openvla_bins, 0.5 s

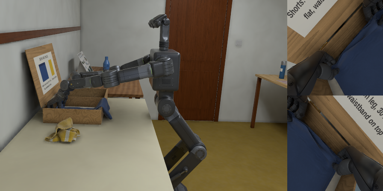R -578 67 2076, 1 97 26, -95 9 -29, 0, tips 15 47 121, 19 60 126, 3 55 125, -13 50 122, -28 52 109. L -564 123 1859, 1 97 23, 98 3 -17, 0, tips 18 -43 123, 22 -58 127, 4 -53 125, -13 -49 122, -27 -52 109. Base. Camera 1447, 5 -97 -24

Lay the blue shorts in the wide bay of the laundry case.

128 128 128 128 128 128 0 126 113 139 129 136 133 128 132 130 128 127 128 128 127 128 128 127 128 128 128 128 0 128 128 128 128 128 128 128 128 128 128 128 128 128 128 128 128 128 128
